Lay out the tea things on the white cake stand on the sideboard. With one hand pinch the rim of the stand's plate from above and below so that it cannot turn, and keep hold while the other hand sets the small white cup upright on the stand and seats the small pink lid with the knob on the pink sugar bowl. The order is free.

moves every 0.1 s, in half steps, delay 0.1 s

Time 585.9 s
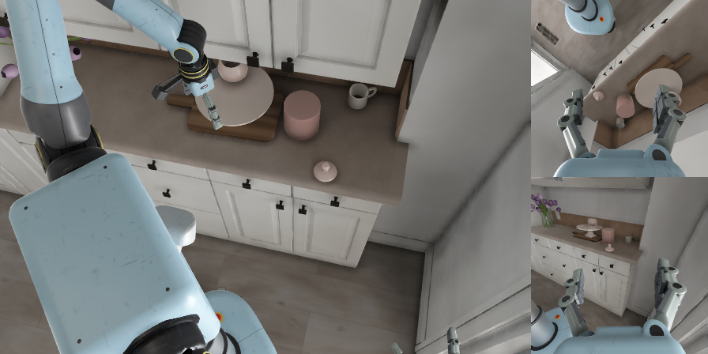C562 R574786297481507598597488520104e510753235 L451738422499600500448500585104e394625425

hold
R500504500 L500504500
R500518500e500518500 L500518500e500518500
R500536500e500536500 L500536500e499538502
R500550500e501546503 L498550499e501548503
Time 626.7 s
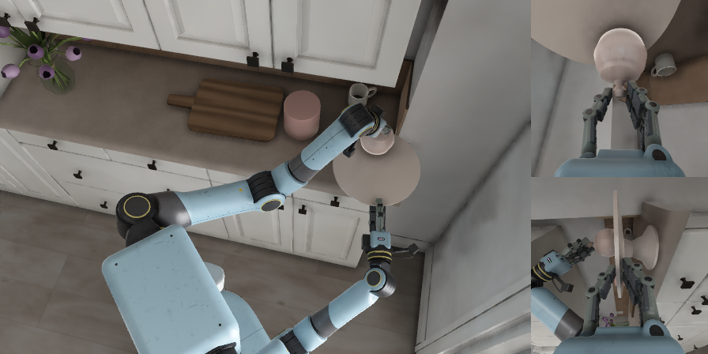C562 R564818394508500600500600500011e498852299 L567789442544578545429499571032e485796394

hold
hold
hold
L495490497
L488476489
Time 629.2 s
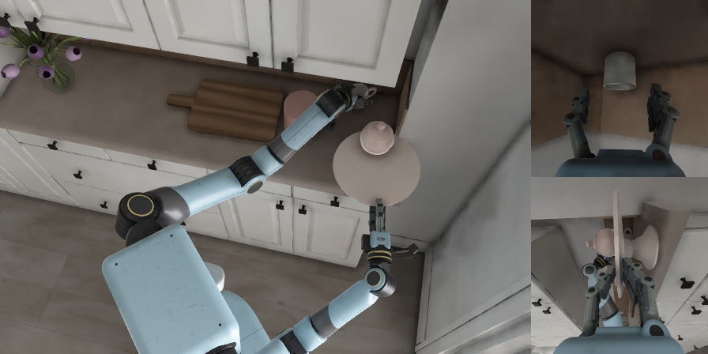C562 R564818394508500600500600500011e498852299 L557818491544565563418500557090e470811414

hold
hold
L508512511
L516528522501500498500
L518540530
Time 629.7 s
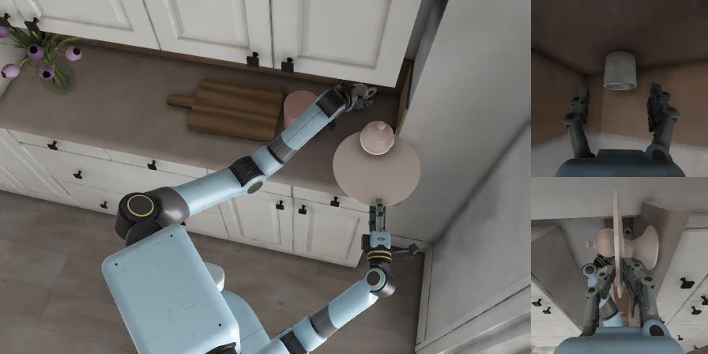C562 R564818394508500600500600500011e498852299 L557818492544565563418500557090e470810414

L518544530
L516536525
L512528515
L505514507
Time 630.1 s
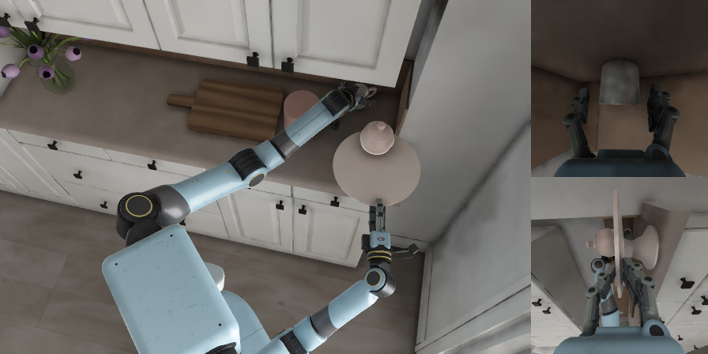C562 R564818394508500600500600500011e498852299 L561827498544564563418500557090e471803417

hold
hold
L500498500502500501460
L500500500502500501460
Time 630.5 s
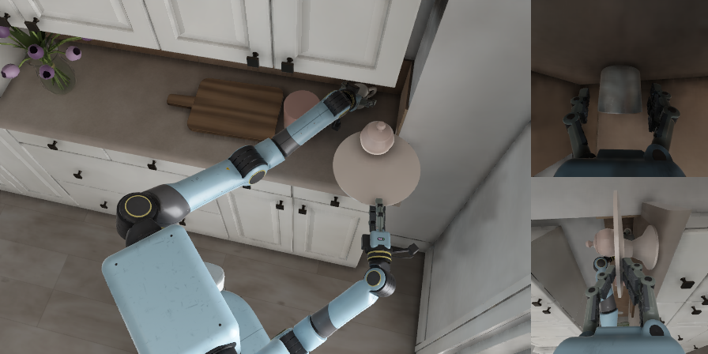C562 R564818394508500600500600500011e498852299 L562829499544564563418500557090e472801417

L501498498500500500460
L498498499500500500460
L498498499500500500460
L500500500500500500490
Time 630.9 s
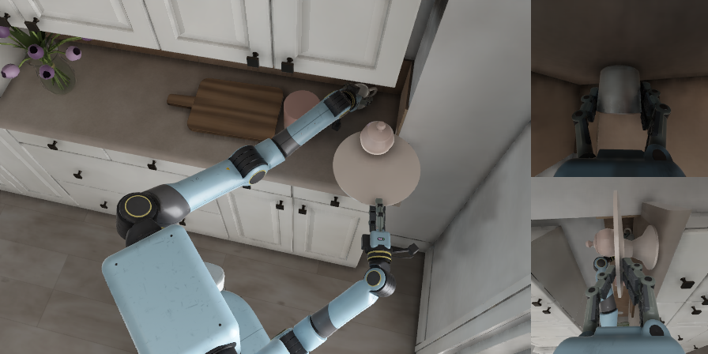C562 R564818394508500600500600500011e498852299 L562829499544564563418500557064e472801417

L500500500500500500490
L498500499500500500490
L498496499
L500484500
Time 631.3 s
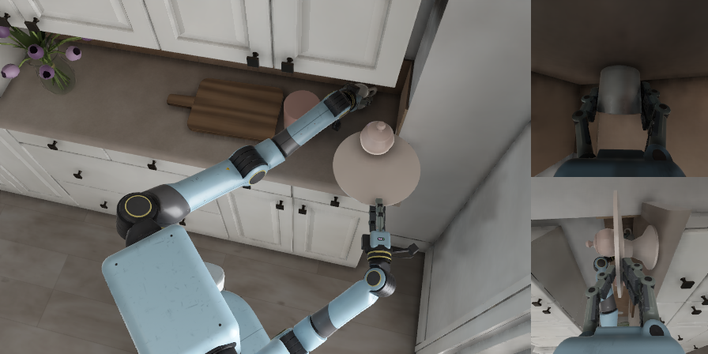C562 R564818394508500600500600500011e498852299 L562829499544564563418500557063e472801417

L500468500
L500456500
L498454499
L498470499
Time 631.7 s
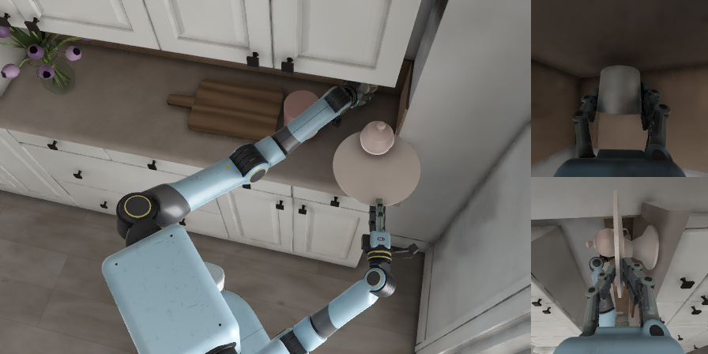C562 R564818394508500600500600500011e498852299 L562823499544564563418500557063e472799417

hold
L500498500
hold
L498492499
L497476494
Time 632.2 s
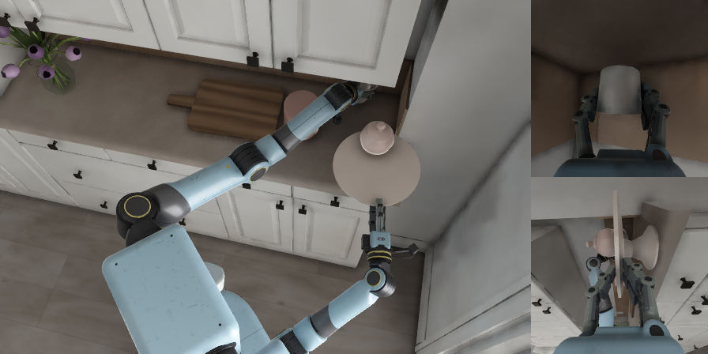C562 R564818394508500600500600500011e498852299 L562820499544564563418500557063e473798418

L493458487501502498500
L486438470501506498500
L478428457503508499500
L472422442504512497500
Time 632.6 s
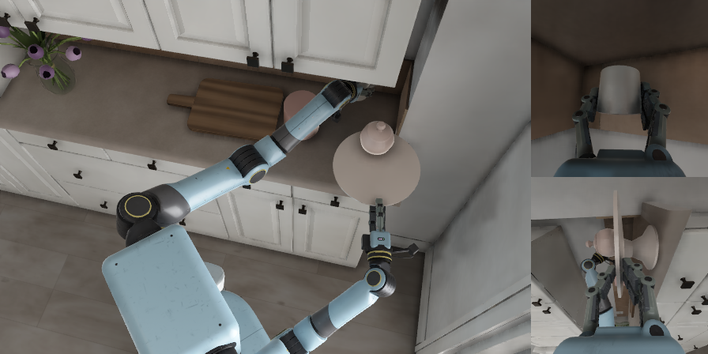C562 R564818394508500600500600500011e498852299 L560810495546563562420500559063e472804416

L468422431502514496500
L467424426502516496500
L467426421502518496500
L467432417503520495500
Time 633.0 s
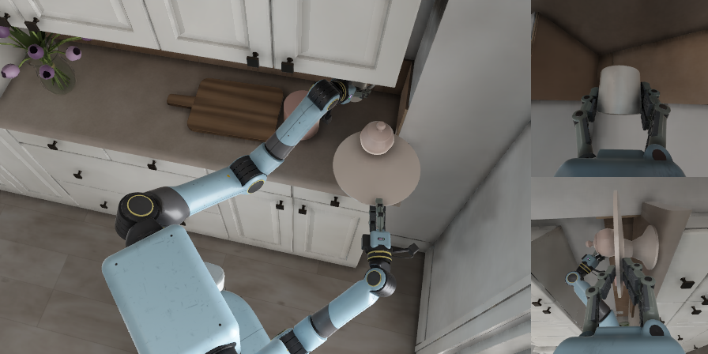C562 R564818394508500600500600500011e498852299 L554796482553561559425501566063e470811414

L467434412503524495500
L470440407502528496500
L477446402502532496500
L490458395501534498500
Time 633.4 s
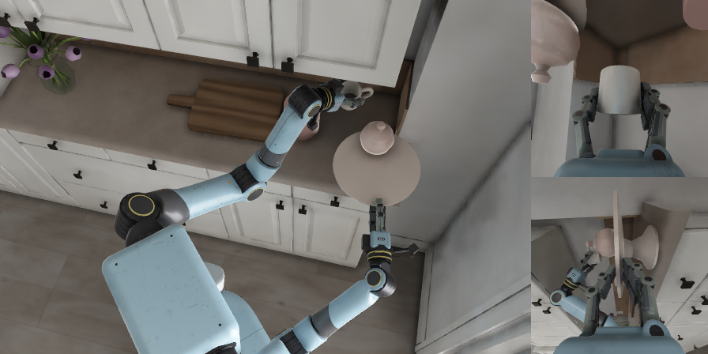C562 R564818394508500600500600500011e498852299 L546782461566557549440501580063e471816409

L502468390499538497500
L519482390498540499500
L535496392498540504500
L553510395499538506500
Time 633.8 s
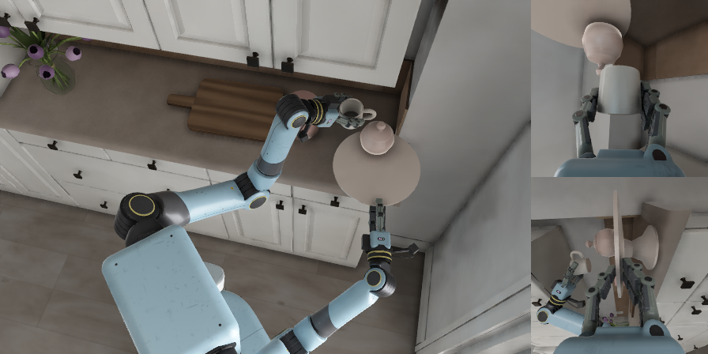C562 R564818394508500600500600500011e498852299 L547776441576555533460501591063e473816404

L563522402499538506500
L569534412499538506500
L571546425499538506500
L572558436499538506500
